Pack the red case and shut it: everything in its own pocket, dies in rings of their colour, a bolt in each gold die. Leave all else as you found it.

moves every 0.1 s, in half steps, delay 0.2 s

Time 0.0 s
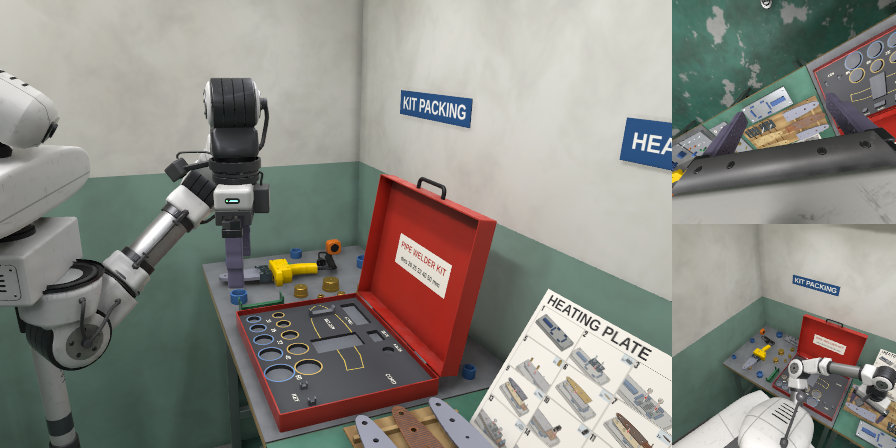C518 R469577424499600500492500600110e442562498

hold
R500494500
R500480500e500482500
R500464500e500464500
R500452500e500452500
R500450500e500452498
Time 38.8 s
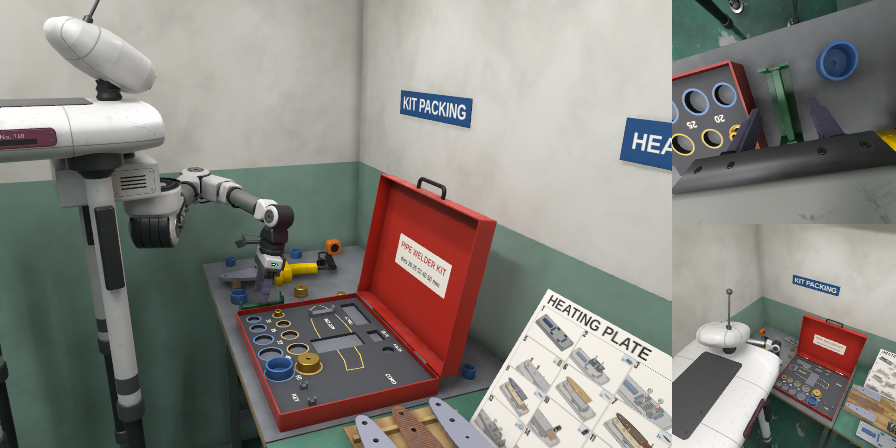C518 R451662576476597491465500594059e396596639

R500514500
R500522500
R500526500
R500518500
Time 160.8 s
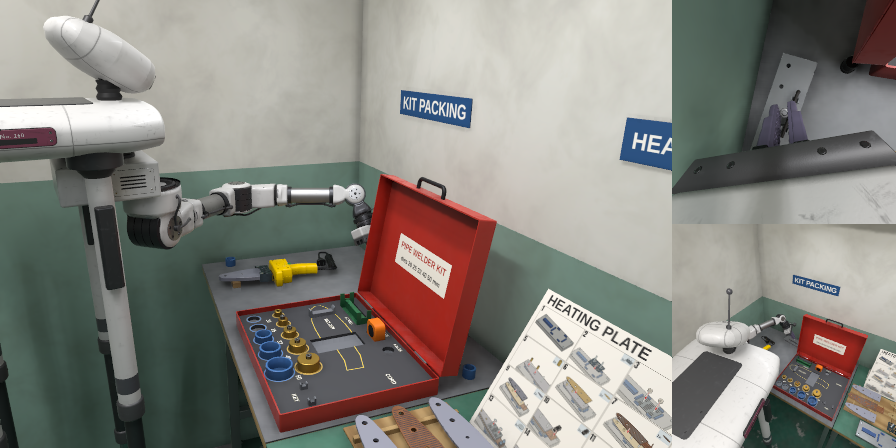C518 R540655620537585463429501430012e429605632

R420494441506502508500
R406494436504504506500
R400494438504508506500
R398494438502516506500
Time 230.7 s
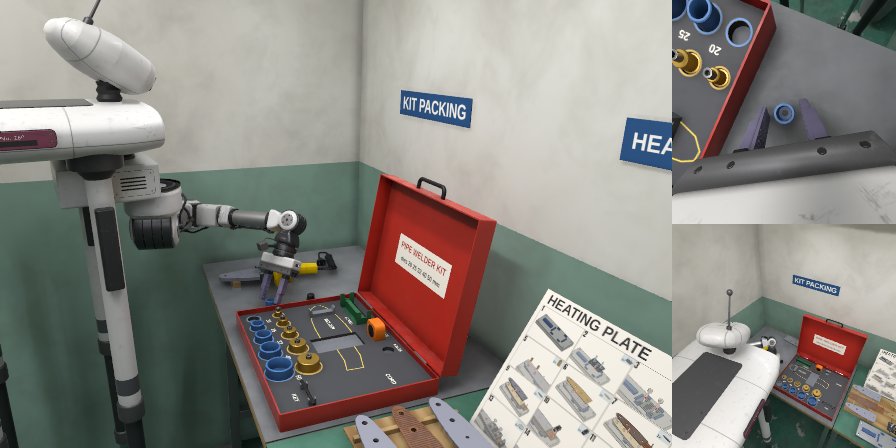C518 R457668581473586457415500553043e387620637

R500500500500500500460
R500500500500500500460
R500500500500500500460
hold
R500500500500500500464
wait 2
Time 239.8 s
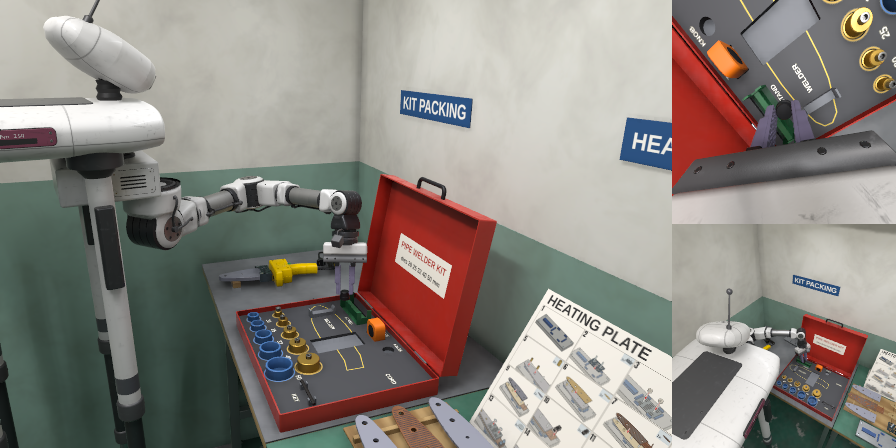C518 R511649553499597474400500503022e442599626

R560498406
R560508408
R557522414
R550538427
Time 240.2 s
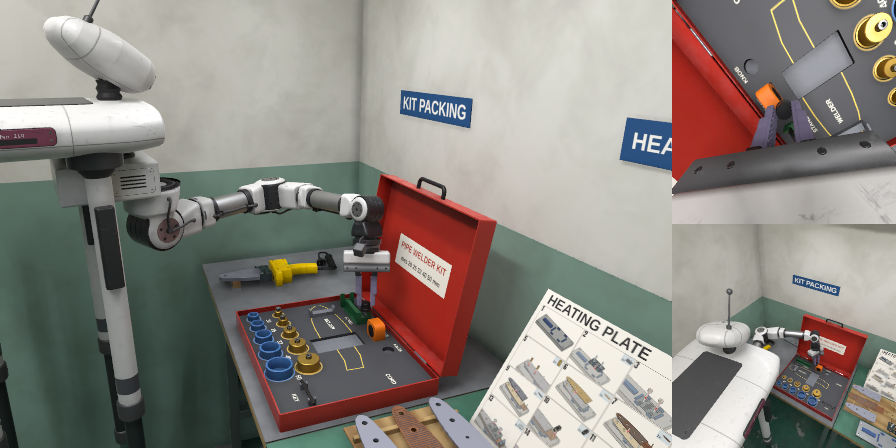C518 R523647533499597474400499503022e459597612

R535548448
R520552471
R509540487
R504522498
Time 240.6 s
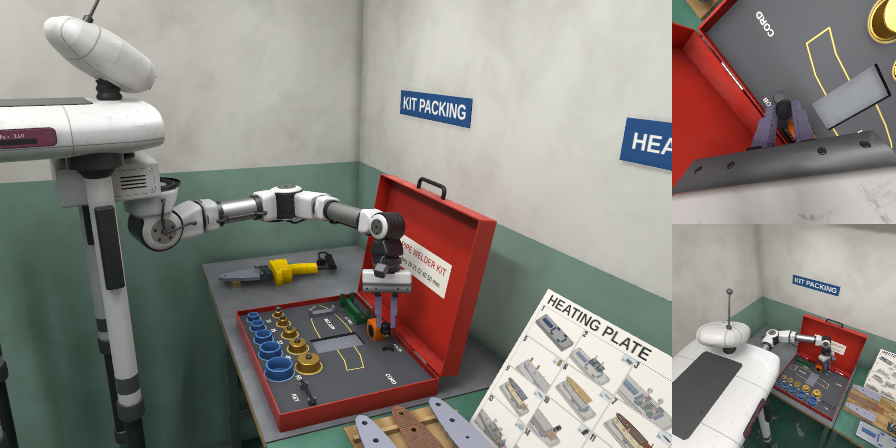C518 R533654518499597475400499503022e471600598

hold
hold
hold
hold
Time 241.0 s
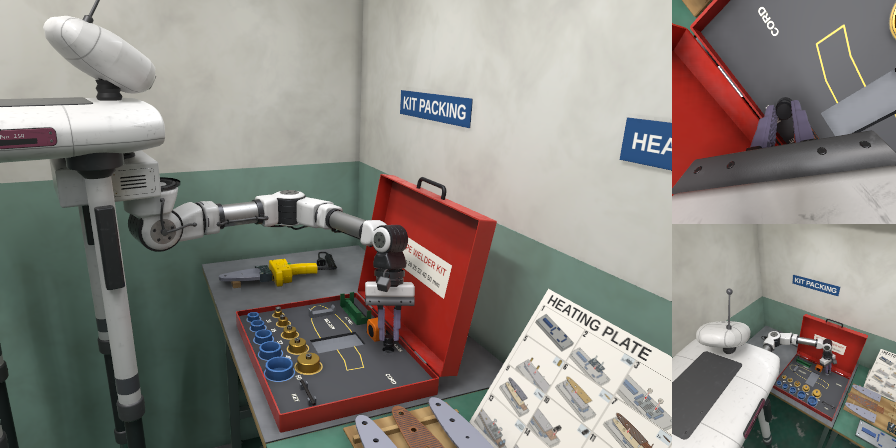C518 R534660516499597474400500503022e472602596

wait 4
R498508498
R498516498
R500520498
R500520500
R500520500
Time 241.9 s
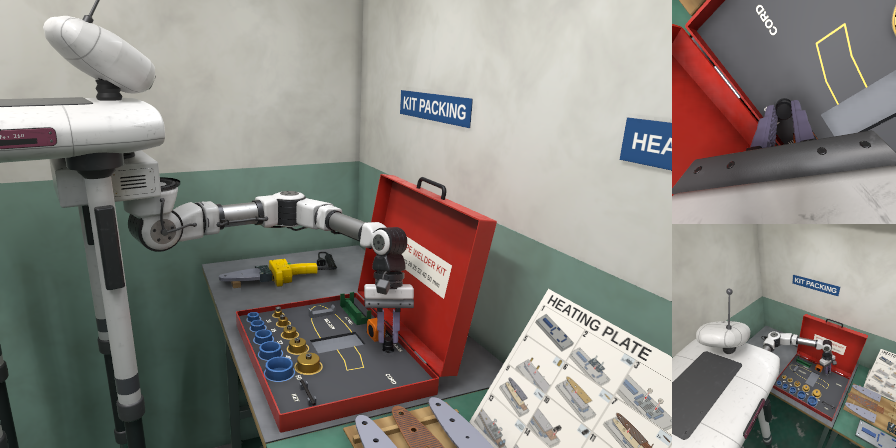C518 R534662516499597474400500503022e471603596

R500520500
R500512500
hold
hold
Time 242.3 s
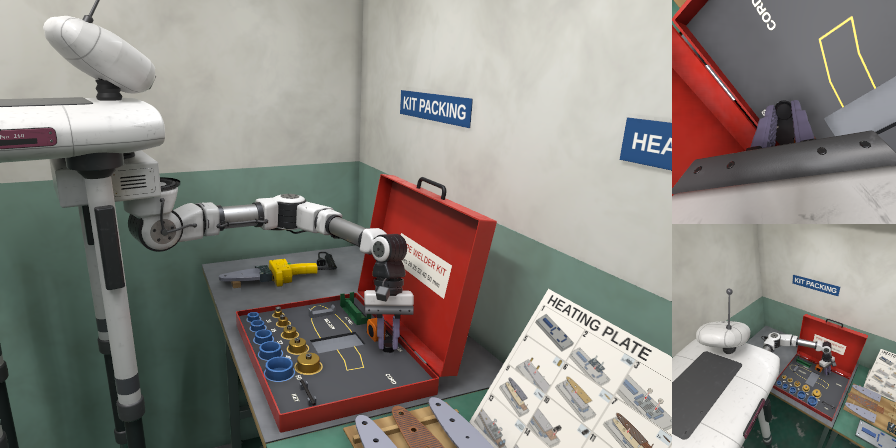C518 R534665516499597474400500503022e471605596

R500502500500500500510
R500502500500500500505
hold
hold
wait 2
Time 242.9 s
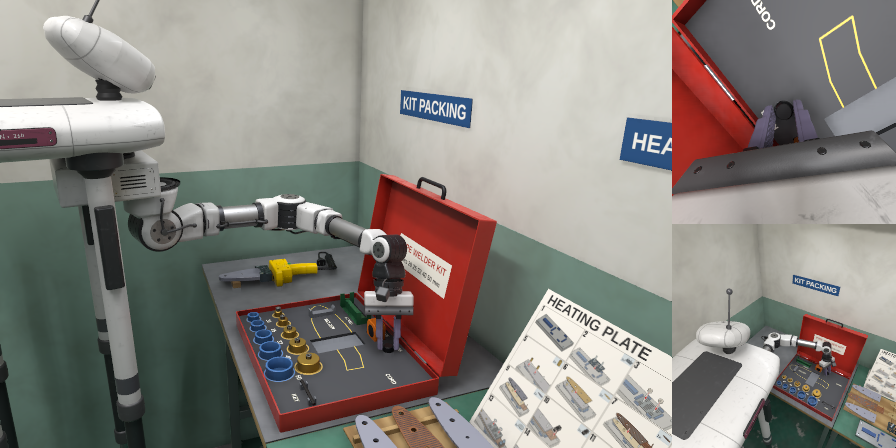C518 R534666516499597474400500503027e471605596

R500488500
R500466500
R500462500
R500478500
hold
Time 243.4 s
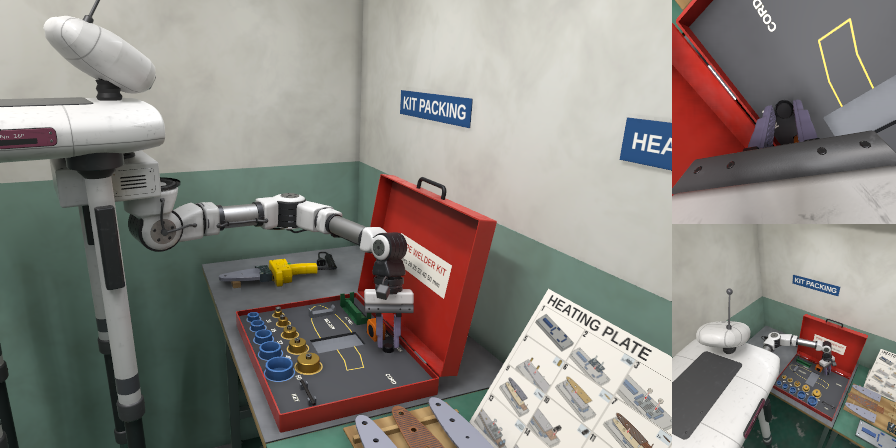C518 R534663516499597474400500503027e471604596

hold
hold
R489484513500494500540
R478472529502484500540
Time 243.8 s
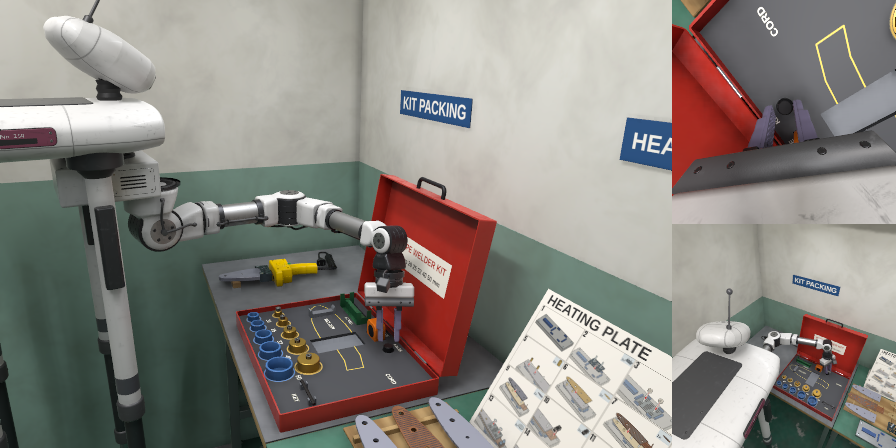C518 R534660516499597474400500503027e471602596

R463472554504474500540
R450484571504466502540
R443492580504462502540
R441496582504462502538
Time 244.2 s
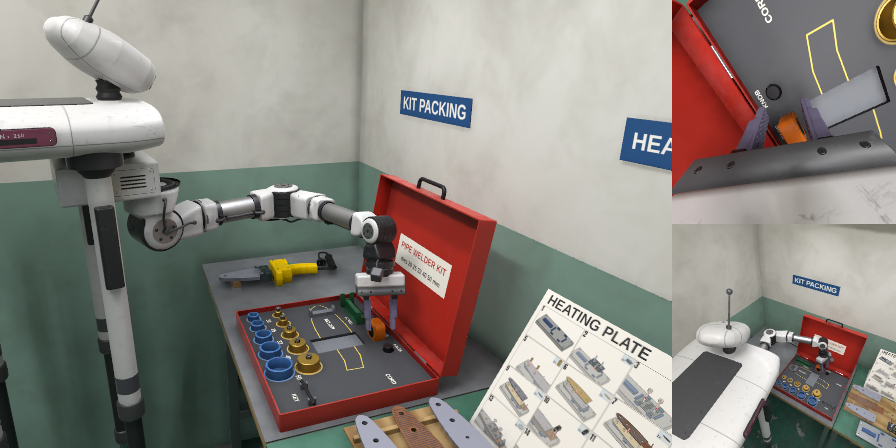C518 R528655524503597476401500490054e467599603

R439500582504462502500
R439500582504462504500
R439500580506462504500e425490553
R441500582506462504500
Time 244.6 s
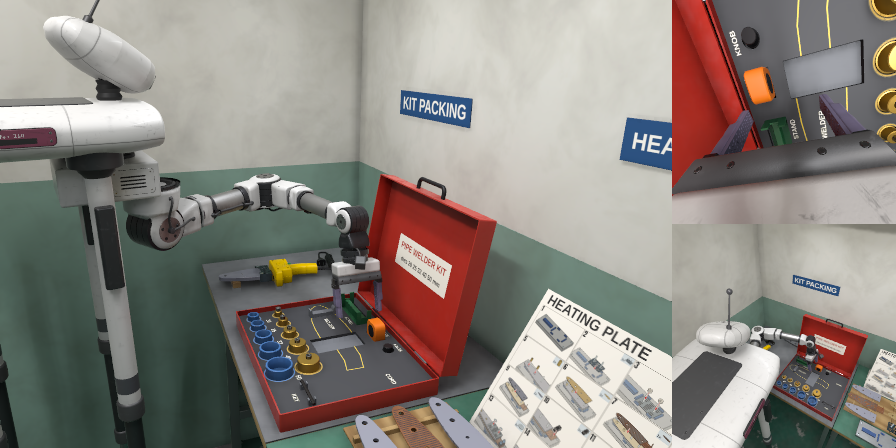C518 R516655541508598481407500463099e453596618

R439500582504462504500
R439498582504460504500
R439498582504460504500
R439500582504462506500
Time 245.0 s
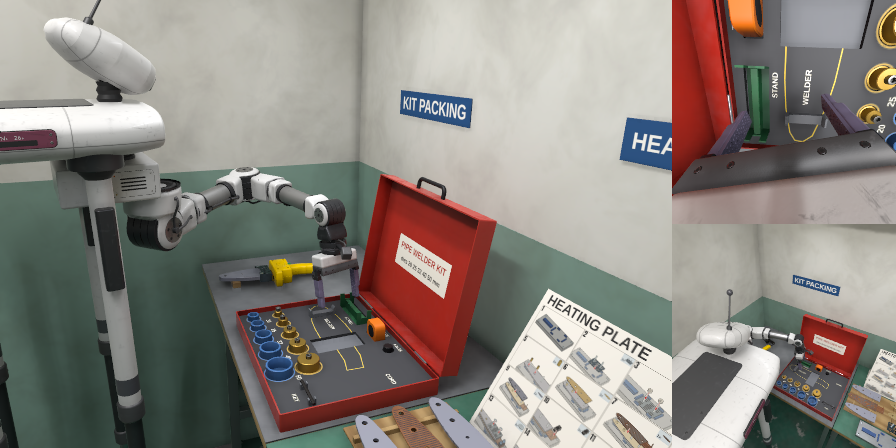C518 R504654558511599487421500438099e436593629

R439500582502462506500
R439500580502462506500
R439498580502462504500
R437498580502462506500
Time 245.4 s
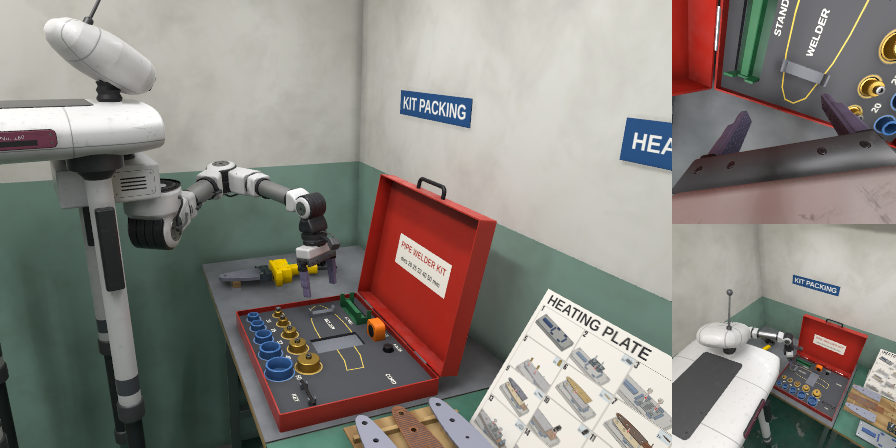C518 R492654575511599492442500419099e417590635

R437498582502462506500
R437500582502462506500
R437500580502462506500
R437498580502462506500
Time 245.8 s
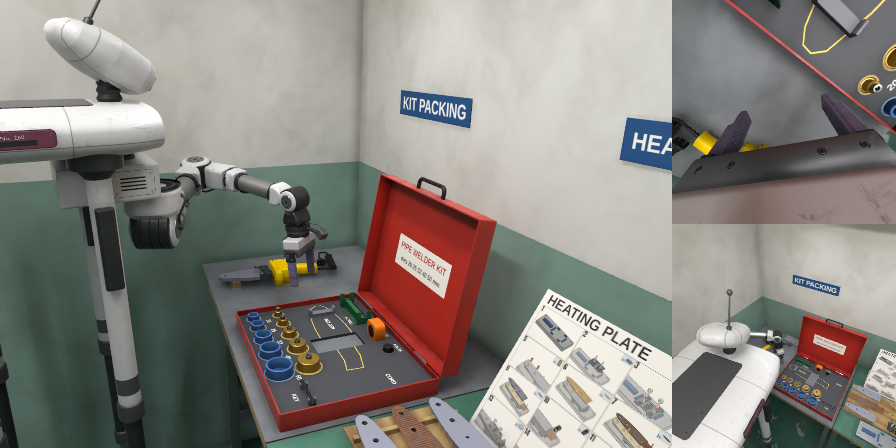C518 R479654592509600497466500406099e398588638

R439498580500462506500e419496487
R439498580500460506500e423498485
R437498580500462506500e425500483
R437498580500462506500e431496480
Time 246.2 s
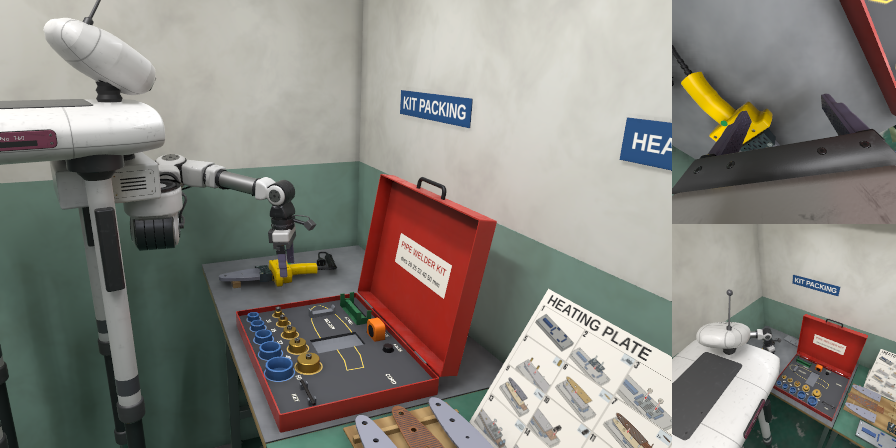C518 R467654609506600499493500400099e379586636

R439502578500462506500e435492478
R442504574500464506500e447494479
R454510559500472504500
R466514540500482502500
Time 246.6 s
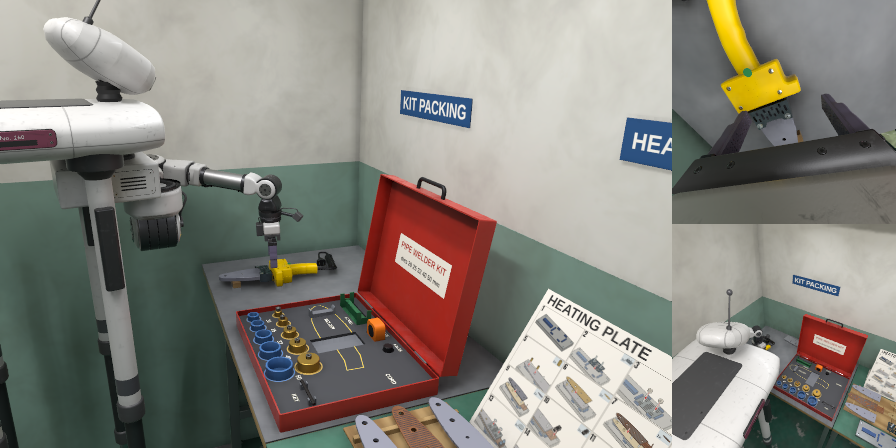C518 R454654625502600500521500402099e365585632

R483512521500490502500
hold
hold
hold
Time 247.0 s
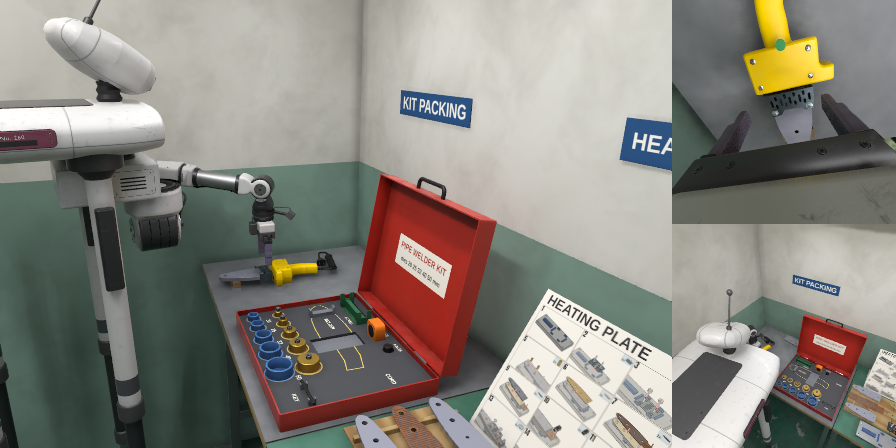C518 R448656633500600500533500405099e358586630

hold
R504506494
R507512488500498500500
R507514490
R504514496
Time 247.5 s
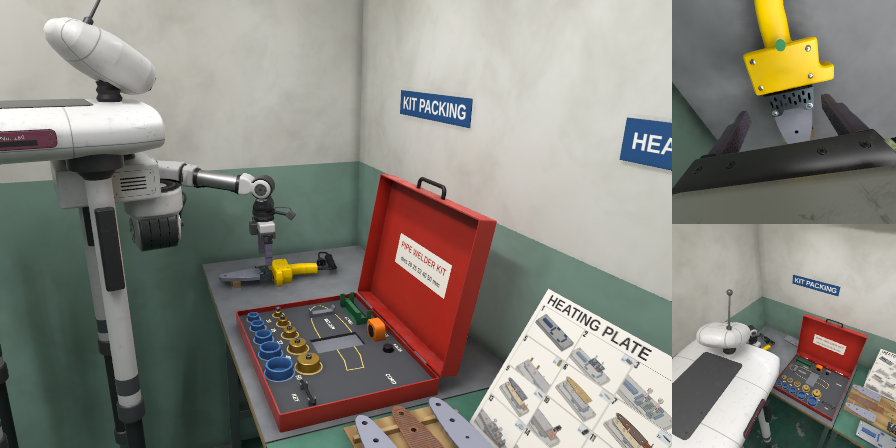C518 R449656632500600500532500405099e359586630

R500514500
R500514502
R500520500
R500526500
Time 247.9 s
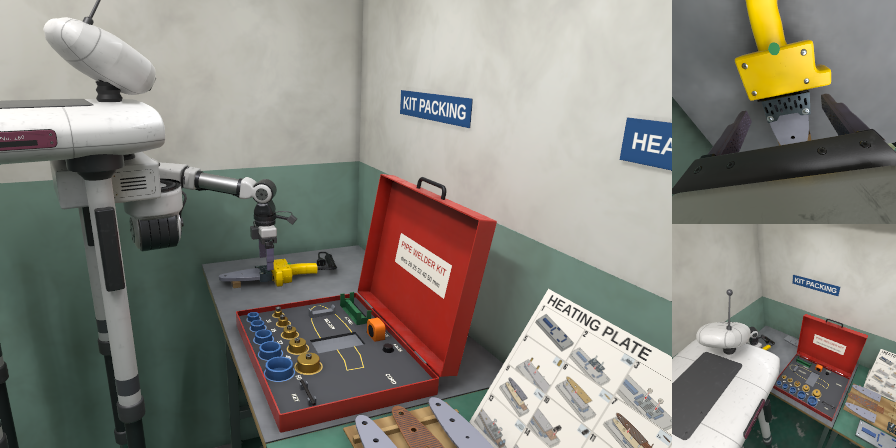C518 R449659631500600500533500406099e360587631

R500530500
R500530500
R500530500
R500526500
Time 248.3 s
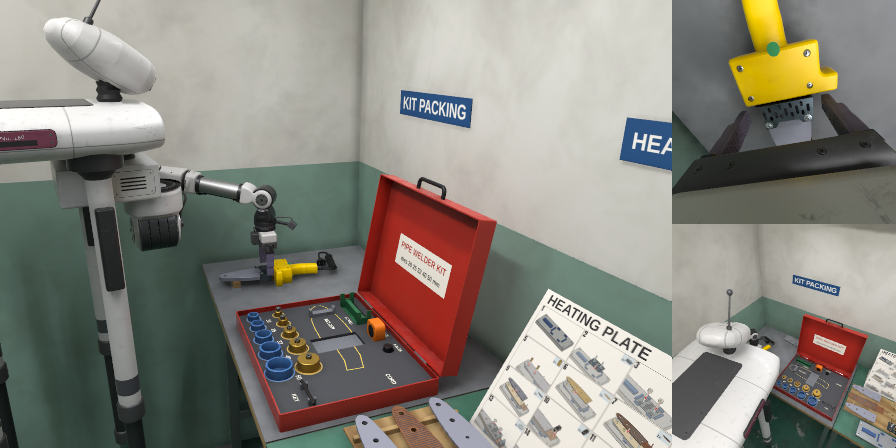C518 R449664631500600500533500406099e360590632

R500518500
hold
hold
hold
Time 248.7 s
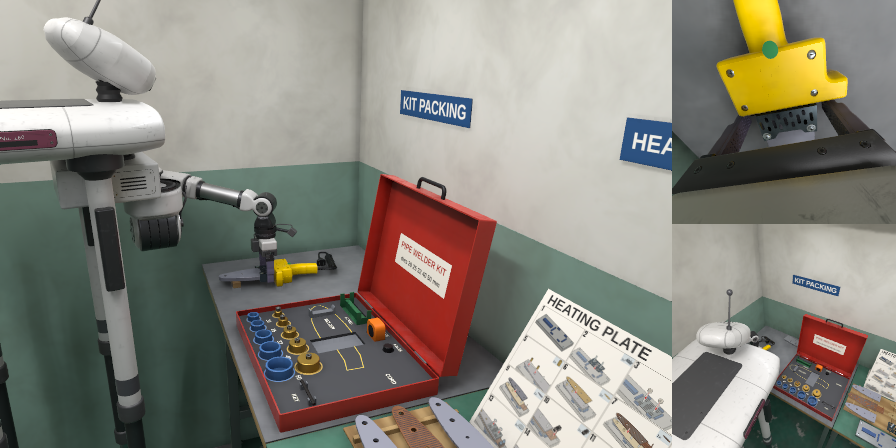C518 R450669631500600500533500406099e361592632

R500500500500500500460
R500500500500500500460
R500500500500500500460
hold
R500500500500500500460
R500500500500500500490
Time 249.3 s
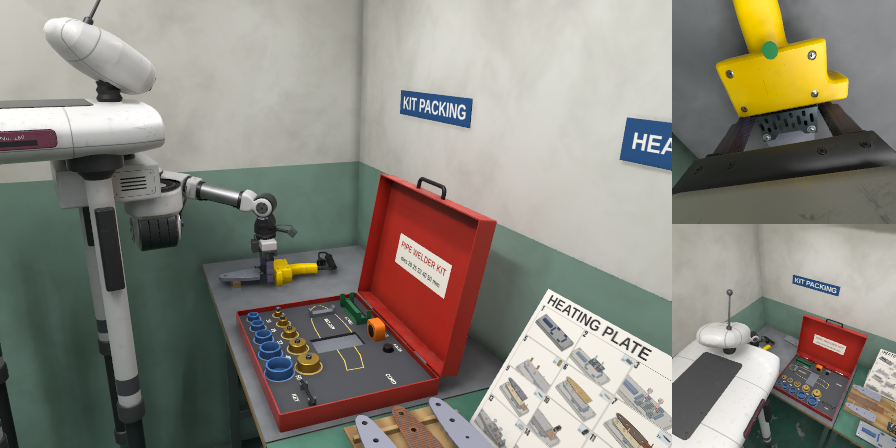C518 R450669631500600500533500406082e361592632

R500494500500500500490
R500482500500500500490
R498462498500502500500
R496440498500506500500
R490424495500516500500
